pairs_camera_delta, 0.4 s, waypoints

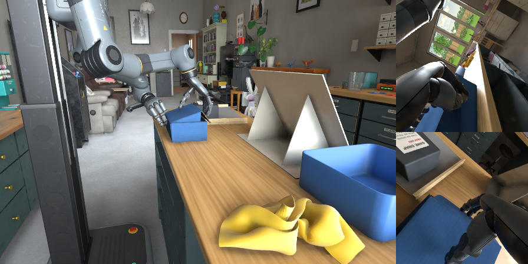R -20 -93 1039, -30 93 20, 93 23 28, 92, tips 17 -7 123, 29 101 124, 6 102 124, -17 101 121. L -144 -35 1012, 55 83 -11, -20 25 95, 0, tips 16 -45 122, 24 -51 125, 6 -47 123, -14 -43 57. Base. Camera 1096, -1 -96 -27

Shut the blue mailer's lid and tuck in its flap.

R: position x=-17 y=-2 z=-4 rotation rx=+0.9 ry=+1.4 rz=-4.8 grip=-3 thumb thumb_x=+0 thumb_y=+0 thumb_z=+0 index index_x=+0 index_y=-3 index_z=+1 middle middle_x=+0 middle_y=-3 middle_z=+1 ring ring_x=+0 ring_y=+0 ring_z=+0 | L: position x=+1 y=-1 z=+0 rotation rx=+0.0 ry=+0.0 rz=-0.2 thumb thumb_x=+6 thumb_y=-31 thumb_z=-18 index index_x=-2 index_y=+20 index_z=-10 middle middle_x=+0 middle_y=+14 middle_z=-9 ring ring_x=+0 ring_y=+0 ring_z=+0 | base forward=+0 left=+0 turn_left=+0.0
